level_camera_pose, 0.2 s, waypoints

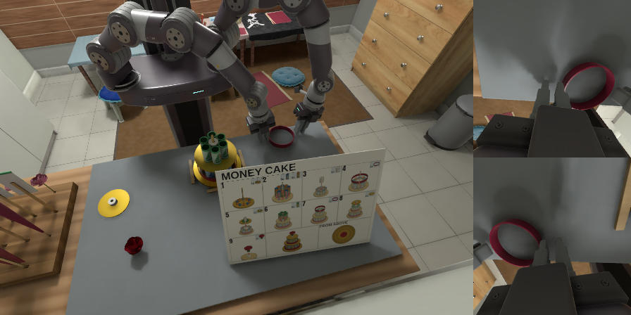R 86 683 597, 18 98 5, -94 18 -27, 15. L 234 683 639, -18 98 -5, -94 -18 -27, 13. Base. Camera 725, -2 81 59, 100 3 0
R521671399518598505406518473015 L558671410482598495406482473013 B500500500

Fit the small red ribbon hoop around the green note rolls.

R521674399518598505406518473012 L559673410482598495405482473013
